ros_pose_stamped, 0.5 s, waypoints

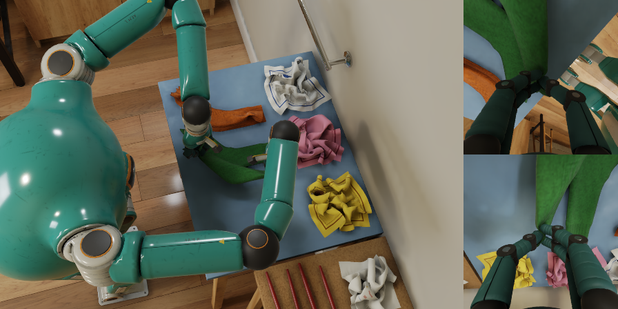R 549 -49 836, 0 0 -100, 0 100 0, 0, tips 0 -5 147, 12 7 147, -12 7 147. L 360 63 837, 0 -1 -100, -85 -52 0, 0, tips 0 6 147, 12 -6 148, -12 -6 147. Base. Camera 228 -532 2180, 15 38 -91, 96 -26 5
right_pose: {position: {x: 0.5494, y: -0.0494, z: 0.8364}, orientation: {x: 0.002, y: -1.000, z: -0.002, w: 0.001}}
right_gripper: {position: 0.0000}
right_thumb: {thumb_x: 0.0000, thumb_y: -0.0051, thumb_z: 0.1468}
right_index: {index_x: 0.0115, index_y: 0.0074, index_z: 0.1470}
right_middle: {middle_x: -0.0115, middle_y: 0.0071, middle_z: 0.1473}
left_pose: {position: {x: 0.3598, y: 0.0628, z: 0.8373}, orientation: {x: 0.872, y: -0.489, z: 0.001, w: 0.003}}
left_gripper: {position: 0.0000}
left_thumb: {thumb_x: 0.0000, thumb_y: 0.0059, thumb_z: 0.1467}
left_index: {index_x: 0.0115, index_y: -0.0060, index_z: 0.1475}
left_middle: {middle_x: -0.0115, middle_y: -0.0061, middle_z: 0.1472}
base: {forward: 0.0000, left: 0.0000, turn_left: 0.000}

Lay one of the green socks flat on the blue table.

right_pose: {position: {x: 0.5498, y: 0.0071, z: 0.8180}, orientation: {x: 0.002, y: -1.000, z: -0.023, w: 0.001}}
right_thumb: {thumb_x: 0.0000, thumb_y: 0.0066, thumb_z: 0.1416}
right_index: {index_x: 0.0115, index_y: -0.0009, index_z: 0.1438}
right_middle: {middle_x: -0.0115, middle_y: -0.0014, middle_z: 0.1441}
left_pose: {position: {x: 0.3620, y: 0.1194, z: 0.8198}, orientation: {x: 0.872, y: -0.489, z: 0.002, w: 0.001}}
left_thumb: {thumb_x: 0.0000, thumb_y: -0.0066, thumb_z: 0.1409}
left_index: {index_x: 0.0115, index_y: 0.0032, index_z: 0.1435}
left_middle: {middle_x: -0.0115, middle_y: 0.0021, middle_z: 0.1436}
base: {forward: -0.0001, left: 0.0000, turn_left: 0.000}
